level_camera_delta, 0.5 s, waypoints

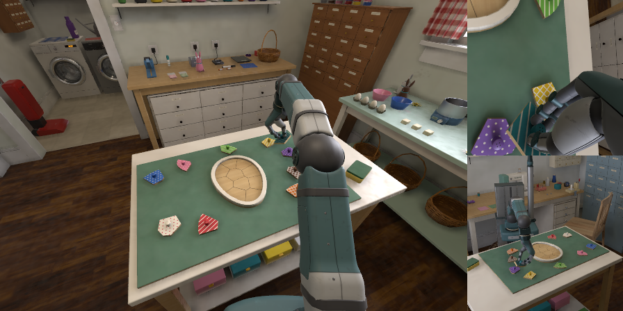R 210 482 691, 54 84 -6, -71 49 51, 10, tips 15 33 125, 24 56 126, 6 59 125. Base. Camera 574, 0 66 75, 100 0 0

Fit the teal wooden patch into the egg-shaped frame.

R472509427450406497490t500503499i500498500m500499500 B500500500
